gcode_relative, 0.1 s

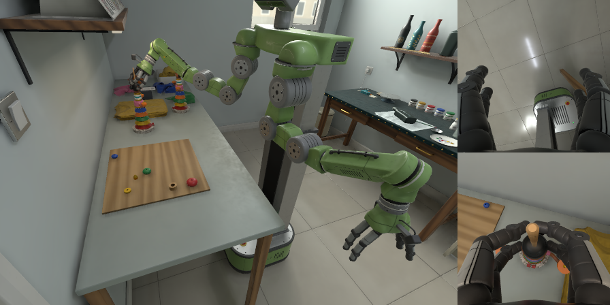R 618 -488 280, 66 20 -73, 31 -95 1, 0, tips 18 -11 142, 18 6 140, -18 26 146, -18 -23 145. L 28 660 123, -2 19 -98, 93 -36 -9, 126, tips 18 74 147, 18 -74 147, -18 -74 147, -18 74 147. Base. Camera 556 833 664, -31 -77 -56, -94 35 4

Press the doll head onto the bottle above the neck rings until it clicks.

T1 G91 G1 X0.7 Y0.4 Z-0.9 A0.0 B0.0 C0.0 S0.0
T1 M100 (ring) 0.0 1.2 -1.1
